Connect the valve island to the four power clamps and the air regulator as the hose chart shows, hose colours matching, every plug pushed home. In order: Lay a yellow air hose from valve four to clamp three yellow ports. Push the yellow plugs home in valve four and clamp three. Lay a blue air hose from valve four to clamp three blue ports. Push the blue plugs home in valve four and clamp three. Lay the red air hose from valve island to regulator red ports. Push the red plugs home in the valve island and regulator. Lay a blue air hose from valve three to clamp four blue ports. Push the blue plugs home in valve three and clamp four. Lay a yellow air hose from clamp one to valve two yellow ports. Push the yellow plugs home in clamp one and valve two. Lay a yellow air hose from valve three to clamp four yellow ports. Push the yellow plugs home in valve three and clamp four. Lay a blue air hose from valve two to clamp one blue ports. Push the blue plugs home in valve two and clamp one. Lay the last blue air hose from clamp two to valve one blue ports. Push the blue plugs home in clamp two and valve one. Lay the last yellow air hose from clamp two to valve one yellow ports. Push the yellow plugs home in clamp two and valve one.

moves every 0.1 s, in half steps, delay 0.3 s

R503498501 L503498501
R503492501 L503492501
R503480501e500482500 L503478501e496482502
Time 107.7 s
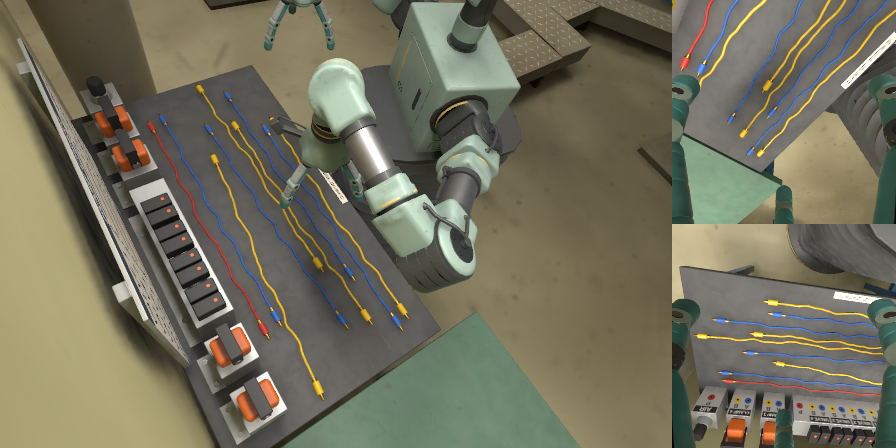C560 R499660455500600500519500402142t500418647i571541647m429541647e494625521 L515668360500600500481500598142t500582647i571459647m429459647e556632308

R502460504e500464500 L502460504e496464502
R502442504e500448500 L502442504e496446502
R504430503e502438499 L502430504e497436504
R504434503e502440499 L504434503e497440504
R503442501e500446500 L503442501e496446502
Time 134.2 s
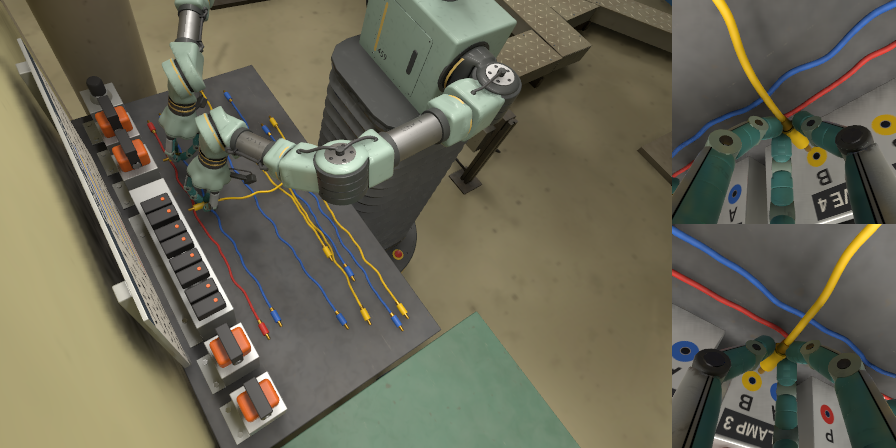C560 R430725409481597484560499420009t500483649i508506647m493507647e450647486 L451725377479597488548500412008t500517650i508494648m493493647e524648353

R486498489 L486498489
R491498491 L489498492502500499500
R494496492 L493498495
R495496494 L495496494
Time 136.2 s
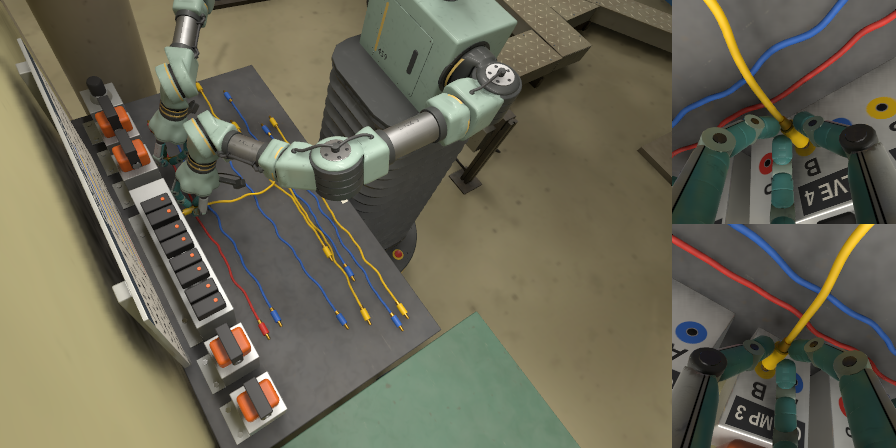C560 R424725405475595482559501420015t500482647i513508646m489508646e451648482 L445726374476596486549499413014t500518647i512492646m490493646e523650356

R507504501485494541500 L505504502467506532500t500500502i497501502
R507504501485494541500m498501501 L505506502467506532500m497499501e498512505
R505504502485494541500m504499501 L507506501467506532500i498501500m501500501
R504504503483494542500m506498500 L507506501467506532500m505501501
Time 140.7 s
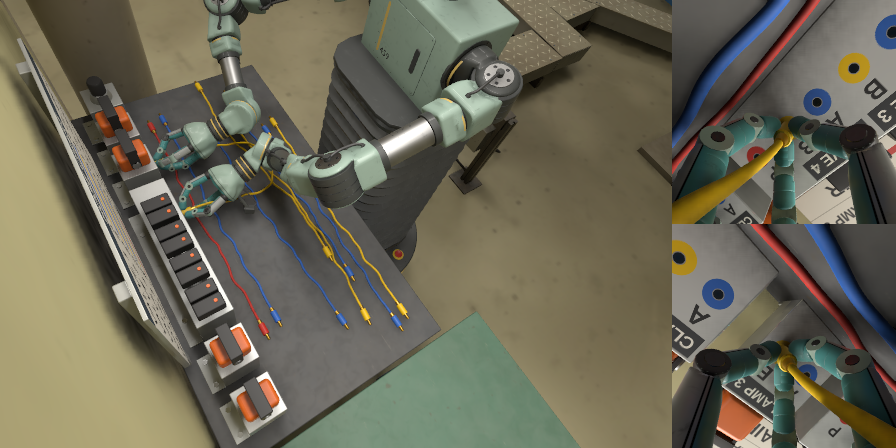C560 R421727404418534454556529422009t500489645i512507645m489507645e455672490 L443727371425534443549471418009t500513645i510494645m489494645e523667360

hold
hold
Rt500511494i485492491m514491491 Lt500488495i485509491m516509491
R505500502t500499500i499500500m501500500 L506500499t500501500i499500500m501500500
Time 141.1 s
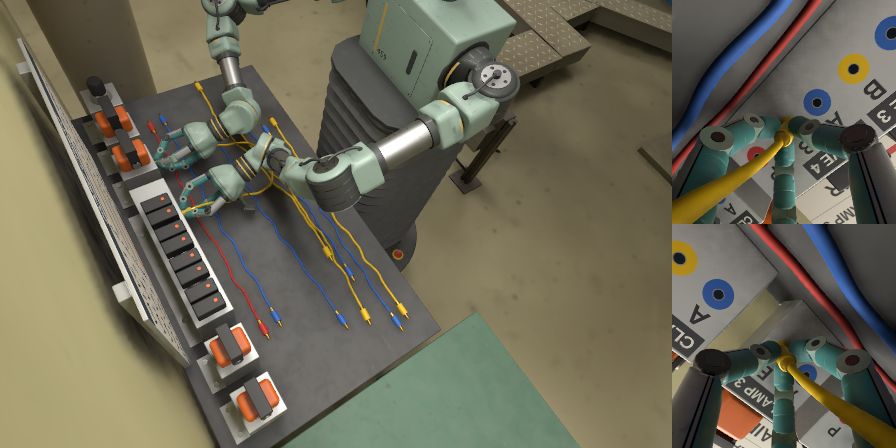C560 R421727404418534454555529422009t500489645i511507645m489506645e454673491 L443727371425534443549471418009t500513645i510494645m489494646e524667360

R504500500t500499500i501501500m499501500 L504500498t500501500i501499500m499499500
R502498499501500497500t500498500i502501500m498501500 L502498499503500496500t500502499i502499499m498499499
R504494498504502491500t500497499i503502499m498502499 L502494499507498492500t500503499i503499499m498498499
R506490499506504481500t500495500i505502500m497503500 L503488501513496486500t500505500i506497500m497497500
R510484502510506470500t500494500m496503500e487456493 L506484504523494479500t500505501m496497500
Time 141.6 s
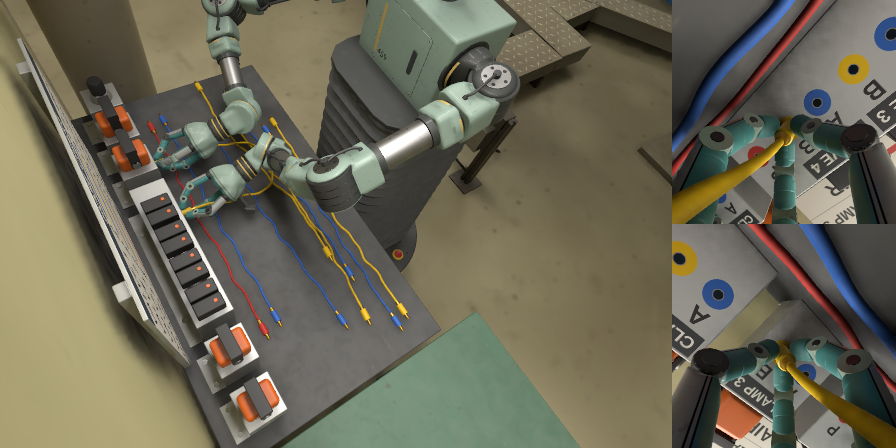C560 R421727404418534454556529422013t500486646i513508646m487507646e455673491 L443728371425534443549471418013t500515646i511493646m487493647e524667360

R513478504512508462500t500496501i503502501m497502501 L511480508531492473500t500503501
R517476507516508456500 L513476512536492468500
R519476506517508453500t500499501 L514474513537492468500i501499501e500442482
R522474507517510453500 L515472512537492468500m500500501e499440485
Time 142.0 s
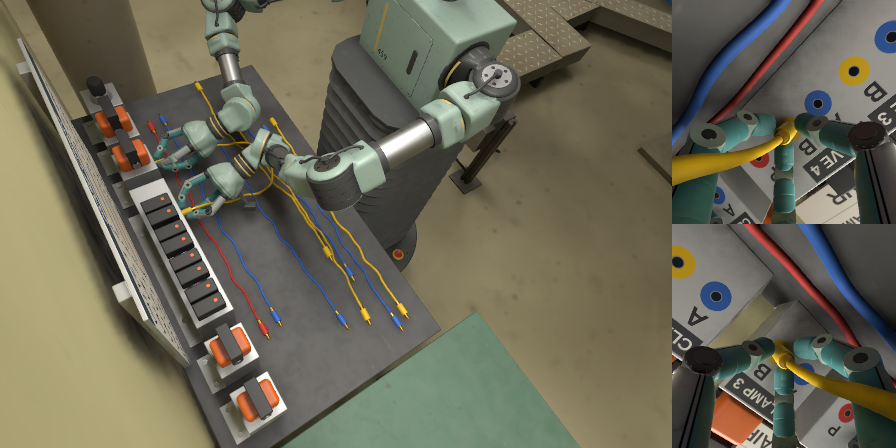C560 R422726404421545458557525422023t500480646i517510646m483510646e453667491 L444727371430545445549474417023t500520646i517491646m483490646e524662358

R522468509515512454500 L517468512536488470500
R523460515511518456500 L524460512536482473500
R524450521508524458500i500499500 L530450511535476476500
R526442529507530461500 L539442510534470478500
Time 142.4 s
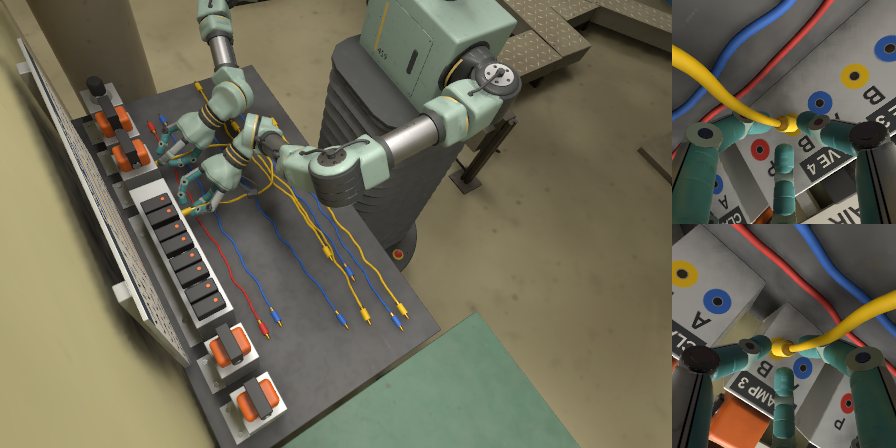C560 R424724406432564465558519421026t500479647i518511647m482511646e451659490 L445724373441565452548481415026t500521646i518490647m481489646e524655356

R526440534506534463500 L543440505530466480500
R519446537506540468500 L548448489528460484500
R508458538504546473500 L555458467524454486500
R493476544503552479500 L564476436520448490500
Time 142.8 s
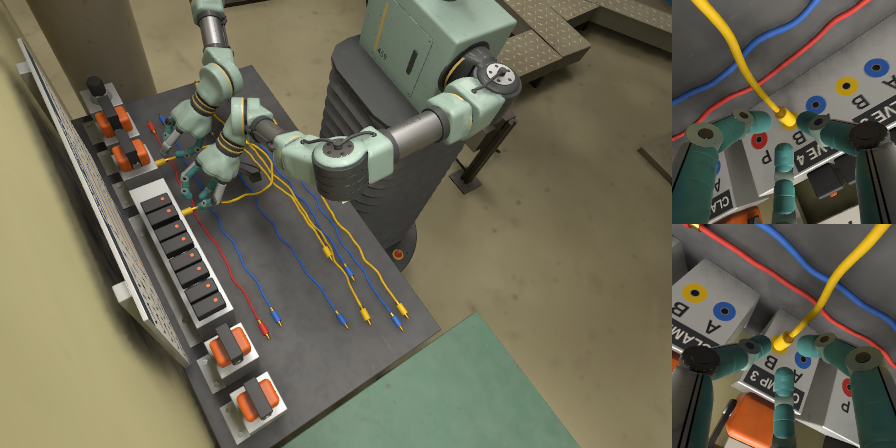C560 R428718409446581476552509415026t500479647i518511647m482511647e450649490 L450718375456581460557490418026t500521646i518489647m482490647e524645353

R480492548500558482500 L570490408516442492500
R470502551499560485500 L576502389514440493500
R465506554500562487500 L577506382513438495500
R465508554500562487500 L578508380512438496500
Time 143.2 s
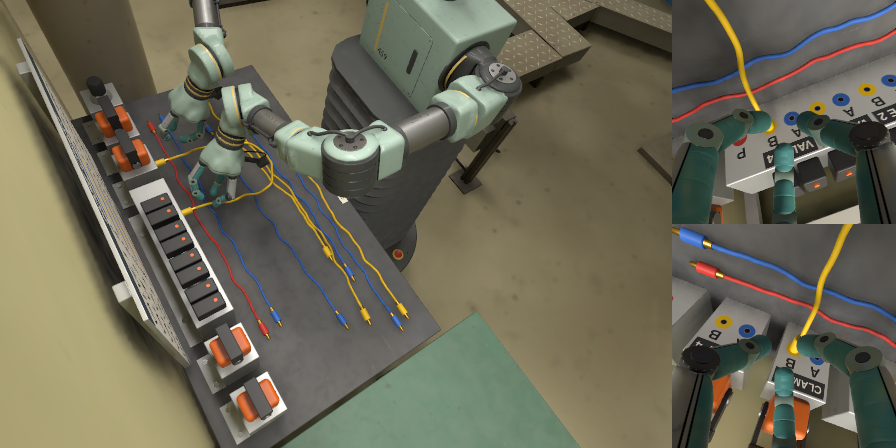C560 R430711416456589490531504405026t500479647i518511647m482511647e450641490 L459711371473589464574496433026t500521646i518489647m482490647e527638350

R463508555500562487500 L580508379512438496500
R463508555498562487500 L579508377512438496500
R463508555499562489500 L579508377512438496500
R463508555499562489500 L579508377512438496500
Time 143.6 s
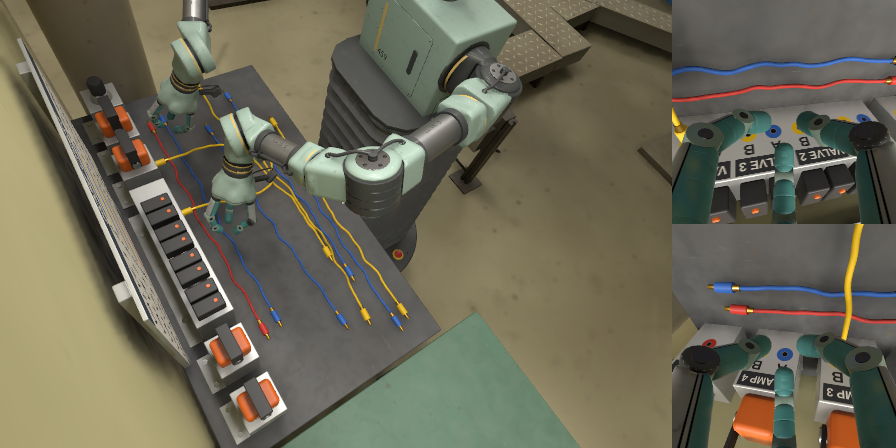C560 R423712426464593505492502400026t500479647i518511647m482511647e450639491 L473713350490593465594498466026t500521646i518489647m482490647e539635337

R463510555499562489500 L578510380512438496500
R465520549498560487500 L569520389512440496500
R467536541498558487500 L559536405512442496500
R474560529499550489500 L541562430510450497500
